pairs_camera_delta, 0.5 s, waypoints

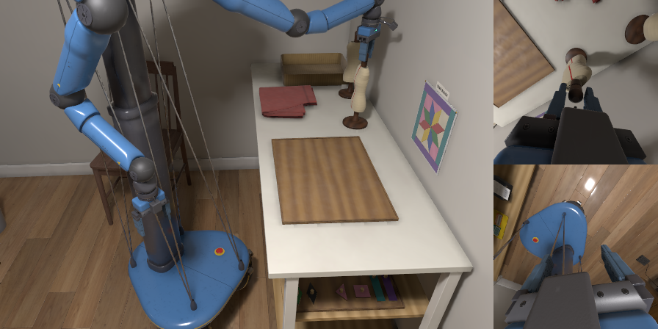R -309 197 1305, 3 81 58, -70 43 -57, 94. L 478 -436 1573, 3 81 58, 68 -44 59, 36. Base. Camera 1683, -3 -81 -58

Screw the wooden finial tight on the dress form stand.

R: position x=+0 y=+0 z=+0 | L: position x=+0 y=+0 z=+1 rotation rx=-0.3 ry=-8.9 rz=-6.3 | base forward=+0 left=+0 turn_left=+0.0
